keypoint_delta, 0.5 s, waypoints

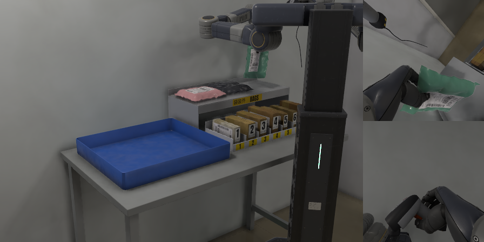R 582 87 2159, -92 29 28, 7 -57 82, 37, tips 15 17 124, 22 69 125, 4 70 125, -13 69 122, -28 67 109. L 418 301 2175, -20 95 24, -88 -6 -48, 1, tips 14 -31 125, 25 -46 124, 5 -49 126, -13 -48 122, -28 -49 110. Base. Camera 1461, 0 30 95, 100 1 0

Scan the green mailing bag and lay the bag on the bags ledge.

R500500500501491512499508487t502529492i500485496m500492498r501496499l500500500 L540610531457488464446496461t503474491i494510495m500508495r500500500l500500500 B500500500
